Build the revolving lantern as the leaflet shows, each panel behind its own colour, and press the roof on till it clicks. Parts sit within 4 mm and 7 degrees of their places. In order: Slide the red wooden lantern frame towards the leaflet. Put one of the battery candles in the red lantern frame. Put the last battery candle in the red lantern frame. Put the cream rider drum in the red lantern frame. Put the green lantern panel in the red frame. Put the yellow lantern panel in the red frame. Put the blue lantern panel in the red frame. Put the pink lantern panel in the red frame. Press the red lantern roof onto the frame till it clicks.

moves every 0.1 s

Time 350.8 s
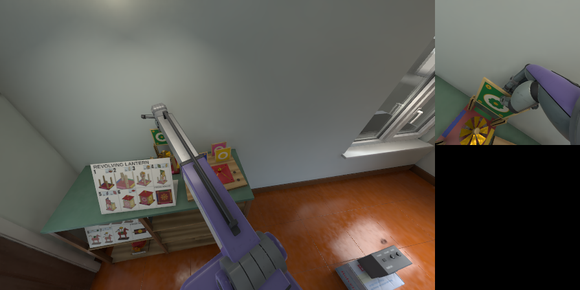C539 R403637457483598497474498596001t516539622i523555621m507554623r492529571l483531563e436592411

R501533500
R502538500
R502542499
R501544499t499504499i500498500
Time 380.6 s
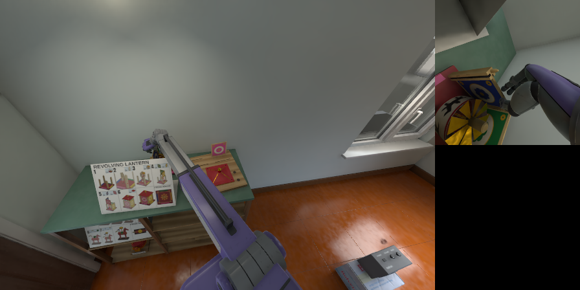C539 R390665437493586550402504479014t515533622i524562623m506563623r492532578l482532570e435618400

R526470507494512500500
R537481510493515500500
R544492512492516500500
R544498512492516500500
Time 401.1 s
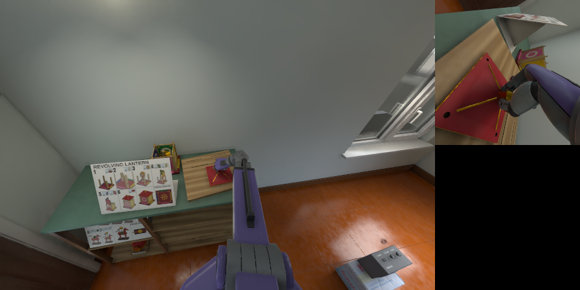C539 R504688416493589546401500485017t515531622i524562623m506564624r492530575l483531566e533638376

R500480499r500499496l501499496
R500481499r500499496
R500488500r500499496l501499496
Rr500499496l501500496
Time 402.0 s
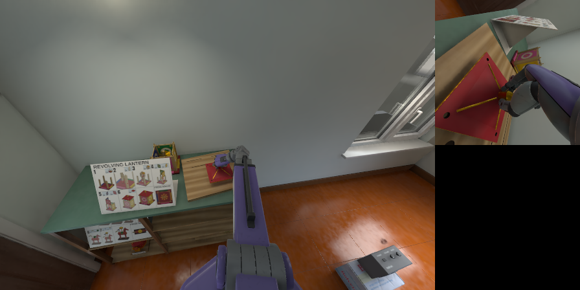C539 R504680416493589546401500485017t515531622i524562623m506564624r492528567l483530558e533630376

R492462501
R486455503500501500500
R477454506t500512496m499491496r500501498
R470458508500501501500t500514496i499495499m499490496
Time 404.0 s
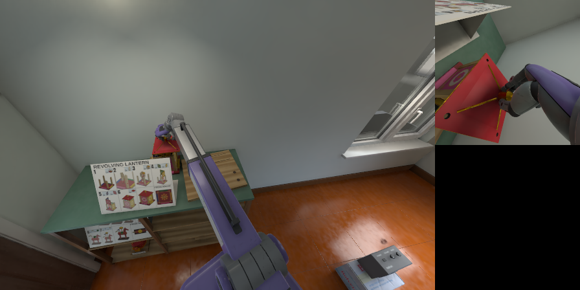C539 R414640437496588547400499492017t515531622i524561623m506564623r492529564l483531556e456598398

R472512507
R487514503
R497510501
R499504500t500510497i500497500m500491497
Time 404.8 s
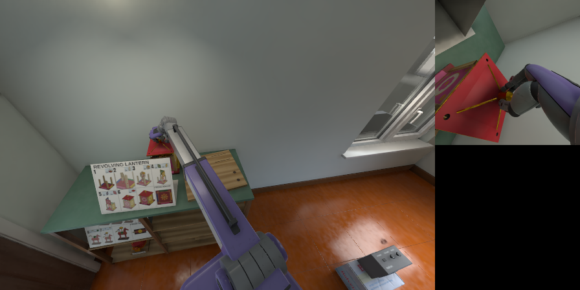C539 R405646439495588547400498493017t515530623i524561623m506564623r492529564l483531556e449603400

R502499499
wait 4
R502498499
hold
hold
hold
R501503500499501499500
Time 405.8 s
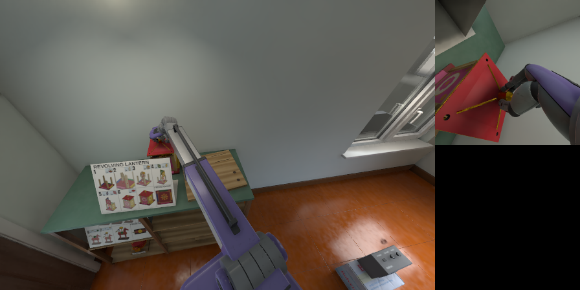C539 R406646439495588547400498492017t515530623i524561623m506564623r492529564l483531556e449603400

R500507499498502498500
R500510499498502498500
R500511499
R501510499
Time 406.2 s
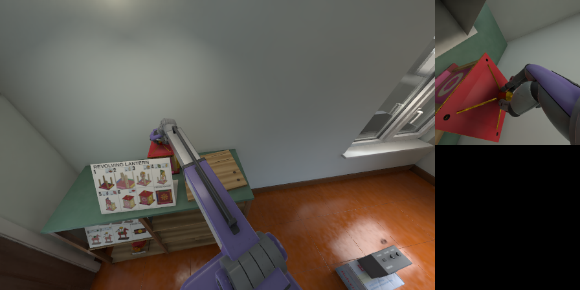C539 R406651439498589545400500495017t515530623i524561623m506564623r492529564l483531556e448606400

R501509499
hold
hold
R501499500
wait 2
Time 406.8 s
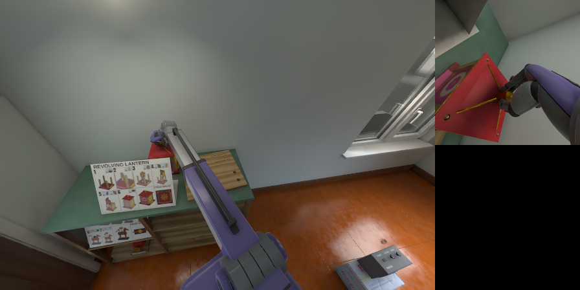C539 R405654439498589545400500495017t515530623i524561623m506564623r492529564l483531556e447608400

hold
R501502499
R501505499500501500500
R501506499
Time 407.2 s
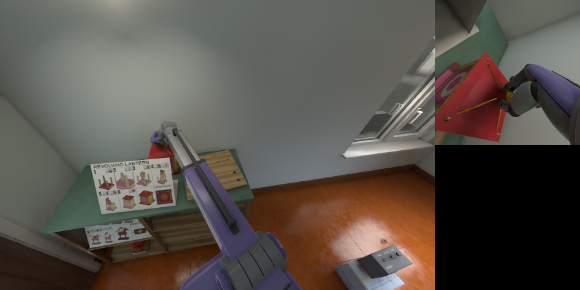C539 R405655439498589545400500496017t514530623i524561623m506563623r492529564l483531556e447609400

R501508500
R501509500t502513496i499497499m500491496
R501510501t503515495m500490496
R501510501t504515495i499497499
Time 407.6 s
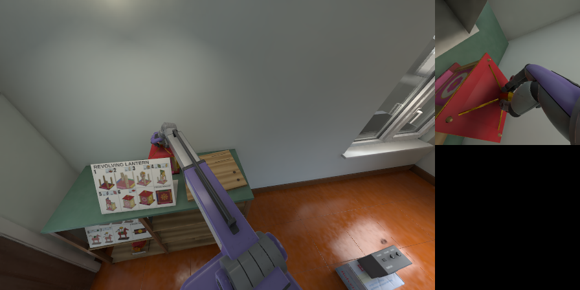C540 R406663435498589545400499496016t512530622i523560622m506563623r492529564l483531556e448618396

Rt504516495i499495499m500492497
hold
hold
R501506501
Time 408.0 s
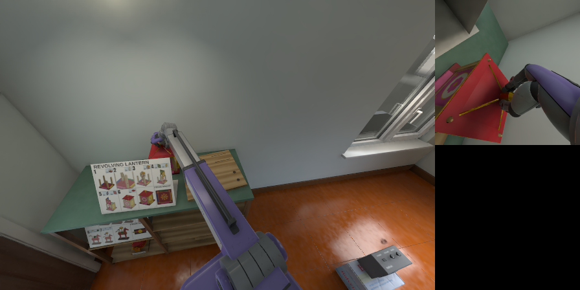C540 R406663435497589545400499496016t512531622i523560622m507563623r492529564l483531556e448618396

R501502501500500499500
R501499500
R501496499
hold
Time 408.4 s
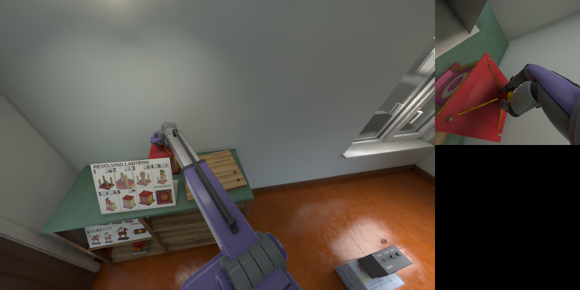C539 R405655438498589545400500496016t513531622i523560622m507564623r492529564l483531556e448610399

Rt503514495i500497499
Rt502516495i500496499m499491497
hold
Rt502512496i499497499m499493497
Rt501504499i499499500m500497499r500500499
Rt500499500i500501500m501500500r500500501
Rm500501500r499500500
Rt500499499i500501500r500500499
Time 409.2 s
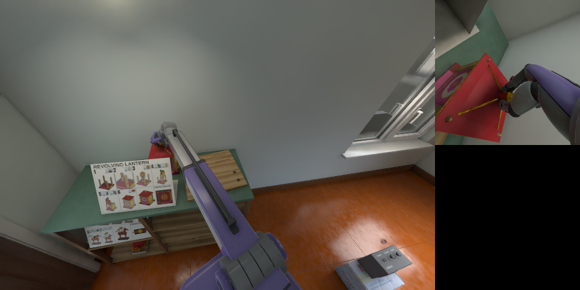C539 R405655438498589545400500496019t513529623i524561623m507565624r492529565l483531556e448609399

Ri500501500m500501499r500500499
Rt500498499i500504500m500503499r501500500l500500501
Rt501494500i500508501m500506500r500500503l500500502
Rt501493500i500510500m500507500l500499506
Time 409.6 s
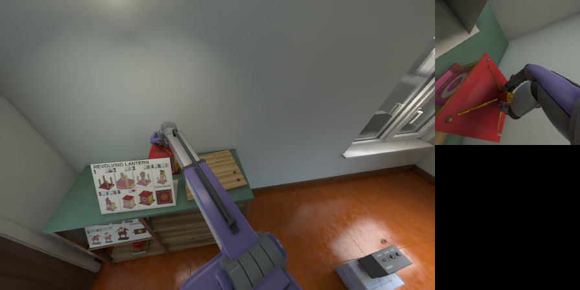C539 R405655438498589545400500496028t514525622i524566623m507570623r493529566l483531557e447609399

Rt501496500m500504500r499502509l499500510
Rt501499500l499500506
Rr499501504l500500506
R502497499r499501503l500500505
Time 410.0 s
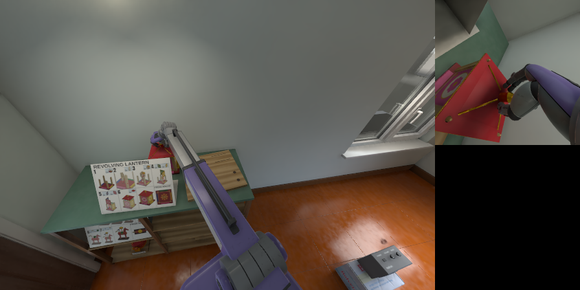C539 R405655438498589545400500496034t515523622i524572623m507572623r492530574l482531566e447609399

R502487499r500501503l500501502
R501476499r500501503l500501502
R502469497l500501502
R506467494t500498500i500502500m499502500l500501503
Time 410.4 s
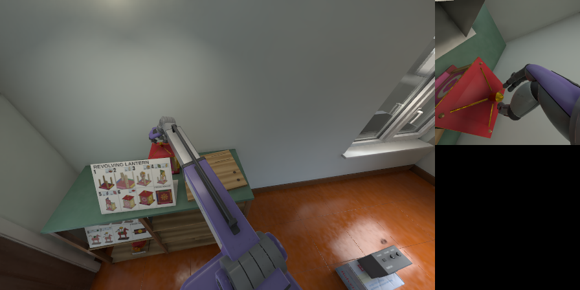C539 R406645437498589545400500496034t515523622i524572623m507572623r492531577l482532569e448602399

R513468484t500495500i500505500m499505500
R519472474t500491500i500509500m500508500
R523476469t500489500i500511500m500510500
R524481468t500488500i500511500m500511500
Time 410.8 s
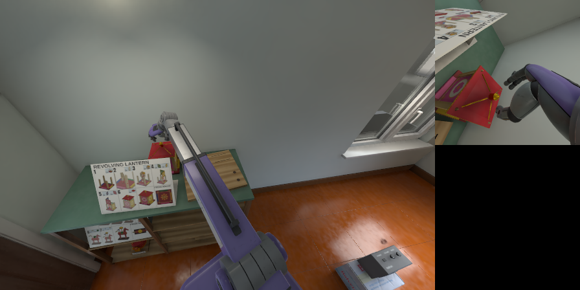C539 R414633427498589545400500496054t515513622i524582623m506582623r492531578l482532570e455592389

R520486474t500490500i500510500m500510500
R514490482i500506500
R508494491
hold
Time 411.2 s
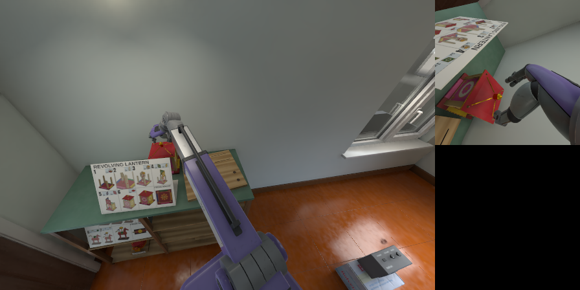C539 R419630420498589545400500496069t515505622i524590623m506590623r492531578l482532570e460589381

hold
hold
hold
hold
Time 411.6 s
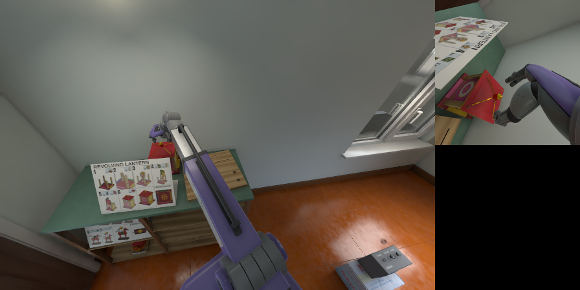C539 R419630420498589545400500496069t515505622i524590623m506590623r492531578l482532570e460589382

hold
hold
hold
hold
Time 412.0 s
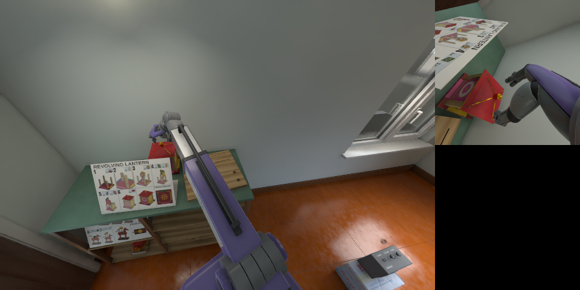C539 R419630420498589545400500496069t515505622i524590623m506590623r492531578l482532570e460589382

done
